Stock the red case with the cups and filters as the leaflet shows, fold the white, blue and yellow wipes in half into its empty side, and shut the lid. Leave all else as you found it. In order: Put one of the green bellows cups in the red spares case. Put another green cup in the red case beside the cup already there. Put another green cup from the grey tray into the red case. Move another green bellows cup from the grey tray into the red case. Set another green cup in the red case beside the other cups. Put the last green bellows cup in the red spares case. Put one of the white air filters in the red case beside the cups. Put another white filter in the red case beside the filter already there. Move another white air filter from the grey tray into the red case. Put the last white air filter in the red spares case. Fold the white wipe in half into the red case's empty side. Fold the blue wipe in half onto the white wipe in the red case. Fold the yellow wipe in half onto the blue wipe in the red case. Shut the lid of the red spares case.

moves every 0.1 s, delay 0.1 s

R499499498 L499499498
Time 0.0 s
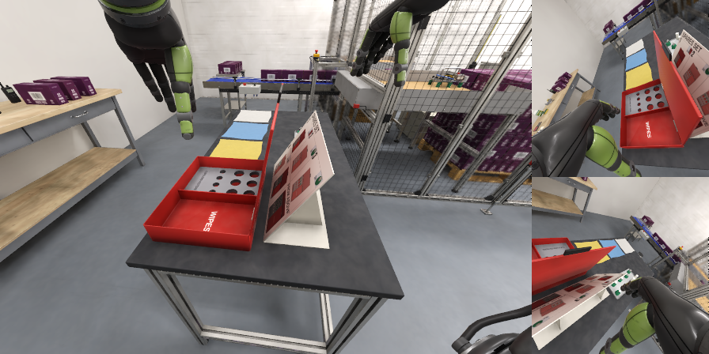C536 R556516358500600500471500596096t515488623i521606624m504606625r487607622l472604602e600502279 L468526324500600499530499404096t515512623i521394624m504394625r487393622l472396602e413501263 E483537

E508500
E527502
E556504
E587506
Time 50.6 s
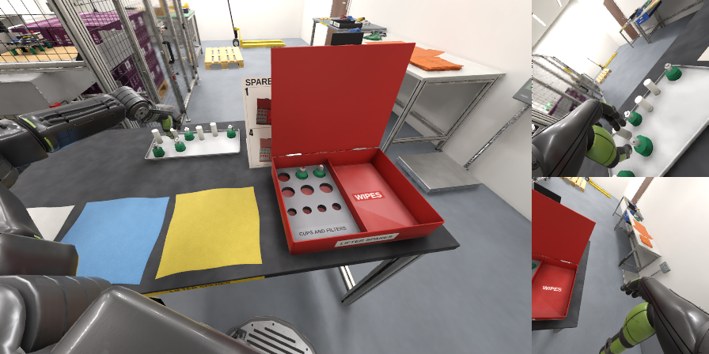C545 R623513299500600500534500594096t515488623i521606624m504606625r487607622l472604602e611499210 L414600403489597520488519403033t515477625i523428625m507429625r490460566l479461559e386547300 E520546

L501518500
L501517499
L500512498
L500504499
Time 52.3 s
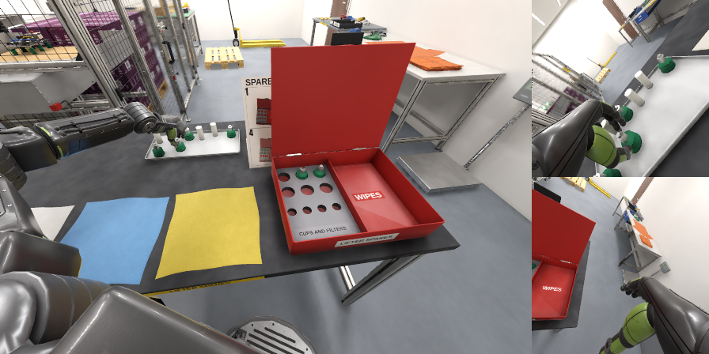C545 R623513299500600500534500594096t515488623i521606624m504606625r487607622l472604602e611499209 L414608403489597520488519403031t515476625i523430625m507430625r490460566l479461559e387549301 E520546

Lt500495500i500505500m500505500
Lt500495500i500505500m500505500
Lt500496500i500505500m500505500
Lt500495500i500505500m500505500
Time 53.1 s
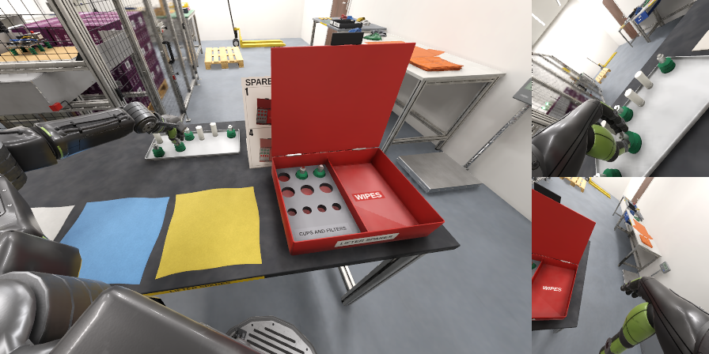C545 R623513299500600500534500594096t515488623i521606624m504606625r487607622l472604602e611499210 L414608403489597520488519403013t515468625i524442626m507438626r490460566l479461559e387549301 E520546

Li500506500
Li500503500
Lt500494499i499502499m499503499r500500499
Lt501492498i499502498m499504499r500500497l500500497
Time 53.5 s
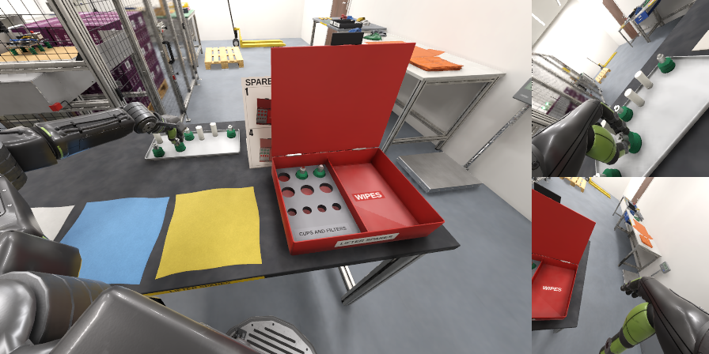C545 R623513299500600500534500594096t515488623i521606624m504606625r487607622l472604602e611499209 L414608403489597520488519403011t515469624i524447626m507438625r490460566l479461559e387549301 E520546

Lt501494499i499501499m500503499
Lt501494499i500502499m500503499r500500497
Lt500493498i499503499m500504498r500500497l501499498
Ll501499498
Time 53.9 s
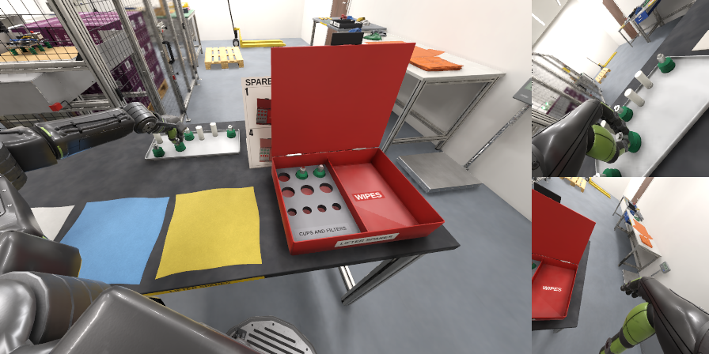C545 R623513299500600500534500594096t515488623i521606624m504606625r487607622l472604602e612499209 L414608403489597520488519403009t515466624i523447625m506439625r490460562l479460556e387549301 E520546

Lt500491497i499505498m500506498r500500497l501499498
Lr500500497l500500498
L500493499l500500498
L500484498i499503499r500499498l500500498
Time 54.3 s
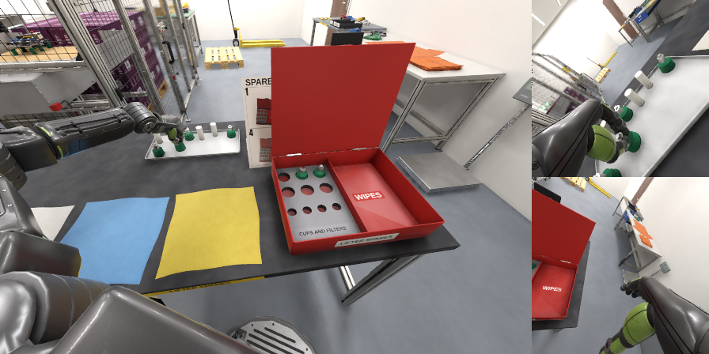C545 R623513299500600500534500594096t515488623i521606624m504606625r487607622l472604602e612499209 L414608403488597520488519403007t515466624i523448624m506439625r490460559l479459553e387549301 E520546

L500475498
L501467497
L504464490r499499499l500499499
L508467478
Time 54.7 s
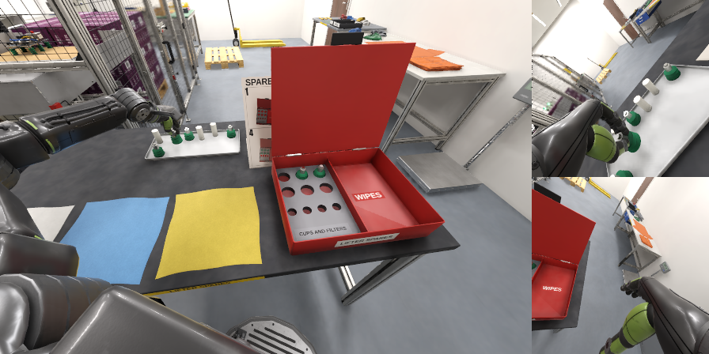C545 R623513299500600500534500594096t515488623i521606624m504606625r487607622l472604602e612499209 L415597402489597521488519403007t515465624i523448625m506440625r490459557l479459552e386548300 E520546

L512474466
L517482460500499500500t500490497i500504499m500506498r500498499
L519487457t500489496
L521490457499499500500t500488496i499505498m500507497
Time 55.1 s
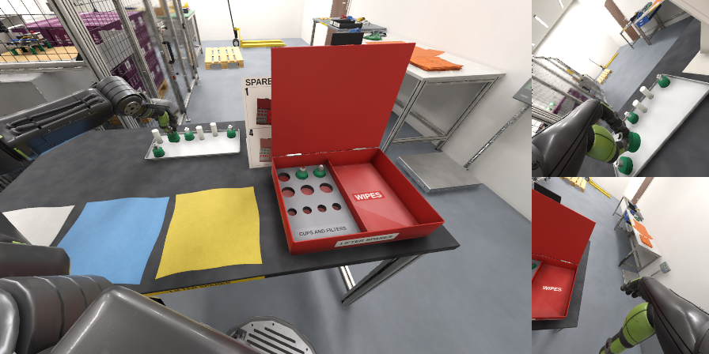C545 R623513299500600500534500594096t515488623i521606624m504606625r487607622l472604602e612499210 L421588388488597521489520403006t515465624i523448625m506440625r490458556l478458551e381549292 E520546

L523493458499499500500t500488496m499508497
L526495460499498500500
L530496462i499503499
L535498466500499500500
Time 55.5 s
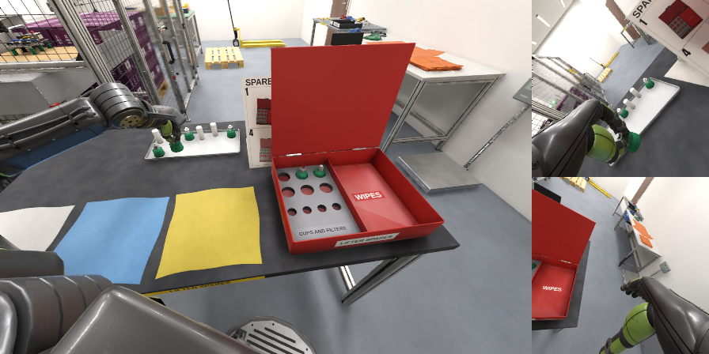C545 R623513299500600500534500594096t515488623i521606624m504606625r487607622l472604602e612499210 L431585370488597520491519402005t515465623i523450624m506440625r490457556l478458551e378551286 E520546

L539499470500499500500
Re500501500 L541499473e512487521
L543499476499499500500
L543498479
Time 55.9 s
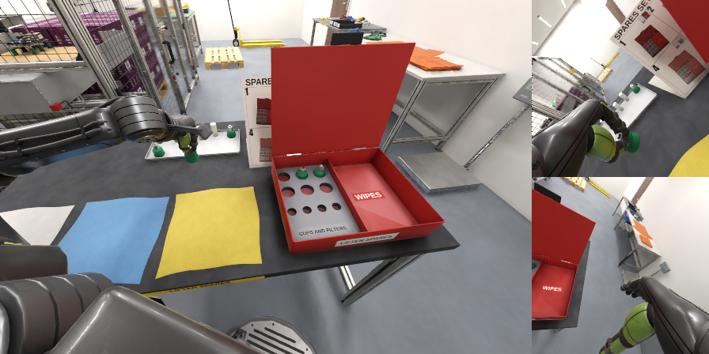C545 R623512299500600500534500594096t515488623i521606624m504606625r487607622l472604602e611499210 L447584358487597521492520402004t515464623i523450624m506440625r490457556l478458551e380548291 E520546

L545500481499499499500
L546499483e536478537
L546499485e541477536
L546499487500499500500e546479535
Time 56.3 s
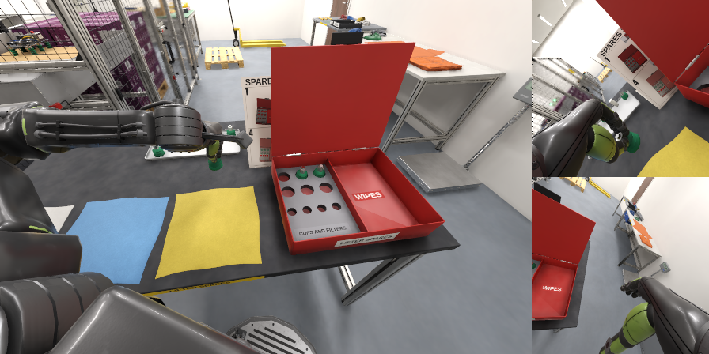C545 R623512299500600500534500594096t515488623i521606624m504606625r487607622l472604602e611499210 L467584350488597520493519402004t515464623i523450624m506440625r490457556l478458551e392539306 E520546

L547499490e551483533
L547499494499499500500e552487529
L547499500499499500500e553489524
L546500506500498500500t500490498i500502500m500507497e552491519
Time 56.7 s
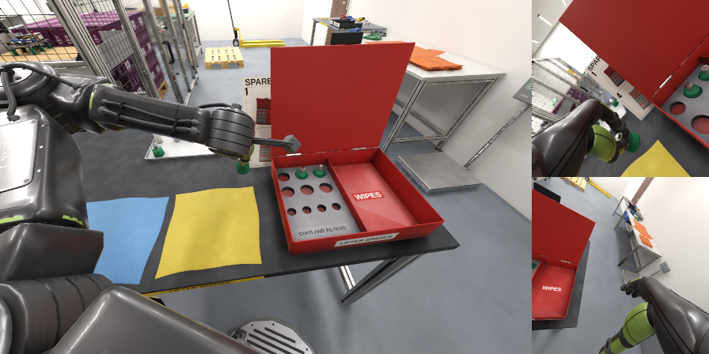C545 R623513299500600500534500594096t515488623i521606624m504606625r487607622l472604602e611499210 L487584347487597519495519402004t515464623i523450624m506440625r490457556l478458551e413531320 E520546

L543501513500498499500t500492498i500501500m500506497
L541504519500498499500
L536508523t500491497m500507497
L530516523500499500500t500489497i499502499
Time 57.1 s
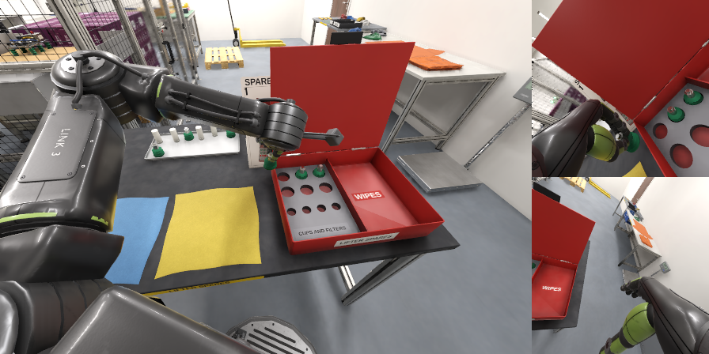C545 R623513299500600500534500594096t515488623i521606624m504606625r487607622l472604602e611499210 L506585354486597519498519402005t515465624i523449625m506440625r490457556l478458551e434530327 E520546

L520523519t500488496i499503499m500508497
L510528511501500499500e515513504
L502527504t500487496i499504499m500509496e507513503
L499522501e502513503
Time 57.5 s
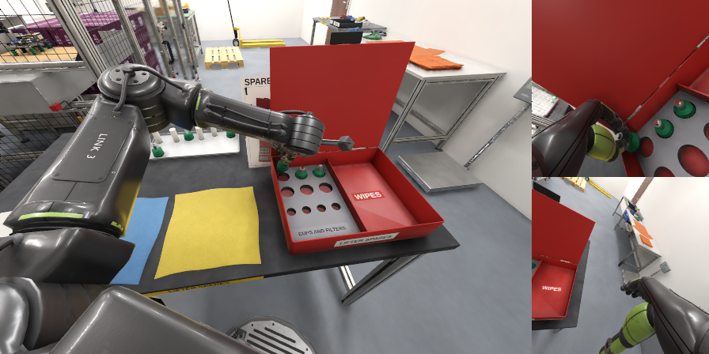C545 R623513299500600500534500594096t515488623i521606624m504606625r487607622l472604602e611499209 L514596360486597518499519402004t515464624i523449625m506440625r490457556l478458551e445535329 E520546

L499513500t500489497i500503499e501509502
L499505500t500492497i500501499m499508497e502502500
Lt500491497e500501500
hold
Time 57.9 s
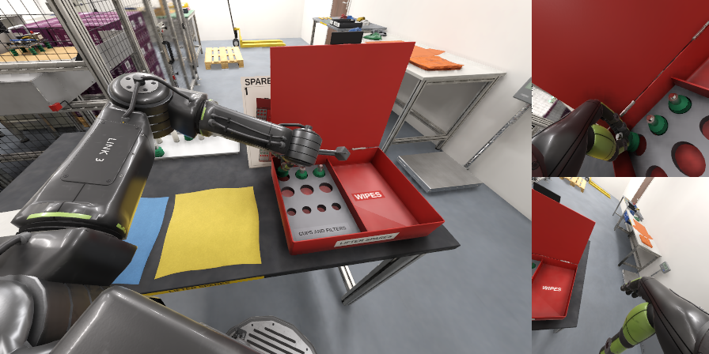C545 R623512299500600500534500594096t515488623i521606624m504606625r487607622l472604602e611498209 L514601361486597519499519402004t514464624i524450625m506440625r490457556l478458551e446538330 E520546

Lm500507497
L499501498
L500504497
L501506497
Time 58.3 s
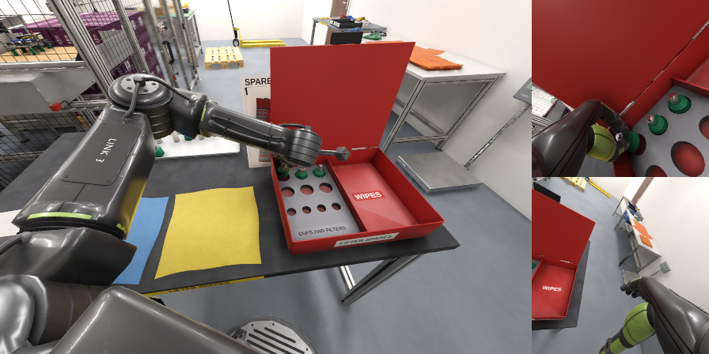C545 R623512299500600500534500594096t515488623i521606624m504606625r487607622l472604602e611499209 L514602360486597519499519402004t514464624i523450625m506440625r490457556l478458551e446539330 E520546

L500507498
L499508500
L498508500
L498507499
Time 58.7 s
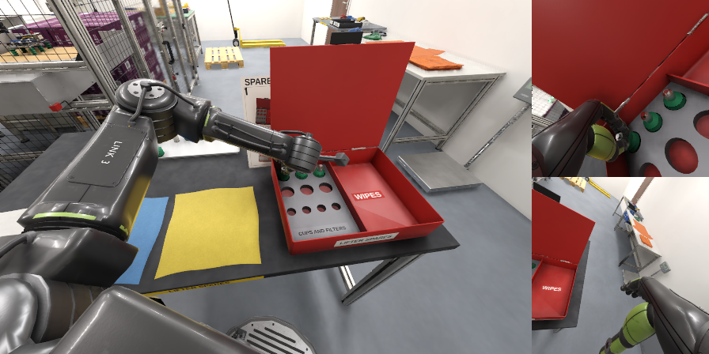C545 R623512299500600500534500594096t515488623i521606624m504606625r487607622l472604602e611499209 L515605360486597519499519402004t514464624i523450625m506440625r490457556l478458551e447541331 E520546

L499507499
L499505500
L499502500
hold
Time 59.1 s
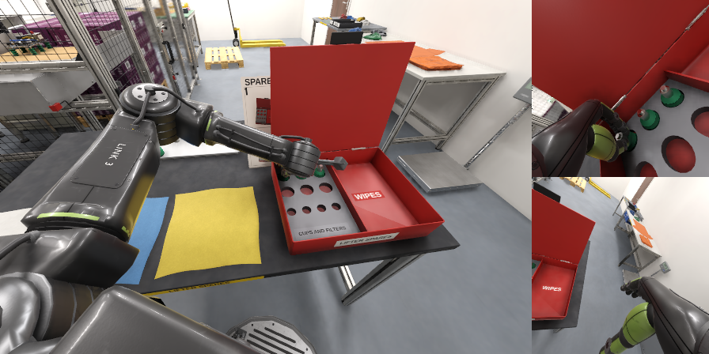C545 R623512299500600500534500594096t515488623i521606624m504606625r487607622l472604602e611499209 L515608360486597519499519402004t514464624i523450625m506440625r490457556l478458551e448543331 E520546

Lt501489496m499509496
Lt501487496i499503499m499510496
Lt500494498i500501500m500505498
Lt500501500i501500500m501500500
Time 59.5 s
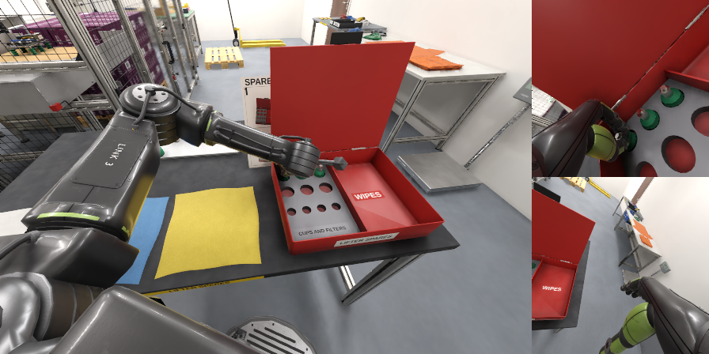C545 R623512299500600500534500594096t515488623i521606624m504606625r487607622l472604602e611499210 L515608360486597519499519402004t515463624i523449625m506440625r490457556l478458551e448543331 E520546

L499500498t500503500i500497500m501498500
Lt500505500i501494500m500496499
Lt500507500i501490500m500494499r500501502l500501501
Li500487501m500494500r500500504l500501504
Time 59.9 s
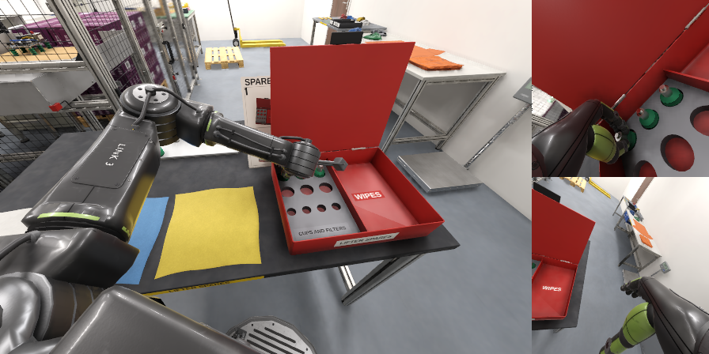C545 R623512299500600500534500594096t515488623i521606624m504606625r487607622l472604602e611499210 L515608360486597519499519402011t515467624i524446625m507436625r490457556l478458551e448543331 E520546

Lt500503501i499491501m500497501r500501503l500501503
Lm500501500r500502506l501501505
Lm500503500l500500503
Lr500500503l500500503
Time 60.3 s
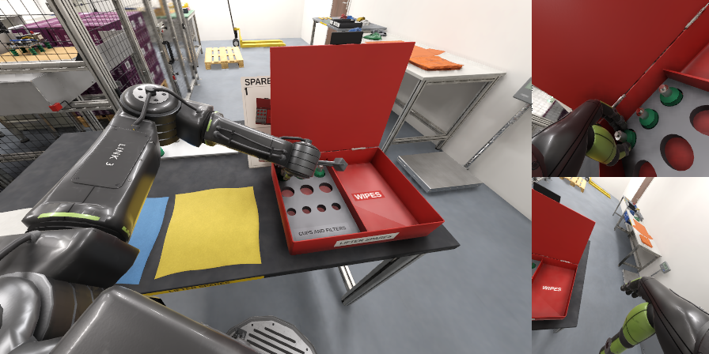C545 R623512299500600500534500594096t515488623i521606624m504606625r487607622l472604602e611499209 L515608360486597519499519402023t514472625i524435626m507433625r490459562l478460556e448543331 E520546

Lr500500502l500500502
Lr500500502
hold
Lr500500501
Ll501501501
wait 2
L498500500
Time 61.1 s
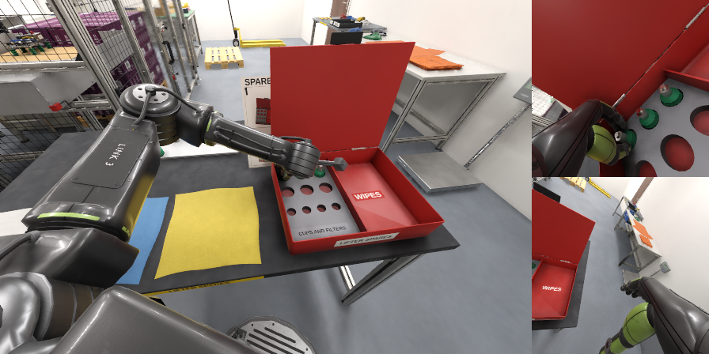C545 R623512299500600500534500594096t515488623i521606624m504606625r487607622l472604602e611499209 L515608360486597519499519402022t515472625i524435626m507435625r490460566l479461559e448543331 E520546

hold
hold
hold
L499491498
L499481496e500487498
